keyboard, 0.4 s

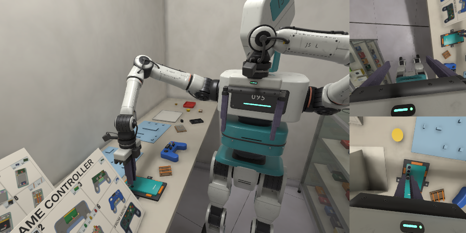R -188 551 642, 0 100 -1, 31 1 95, 15. L 215 263 516, 0 100 0, -91 0 41, 128. Base. Camera 611, 0 38 92, 100 1 0

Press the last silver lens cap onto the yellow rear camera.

R> a1 f14 x3
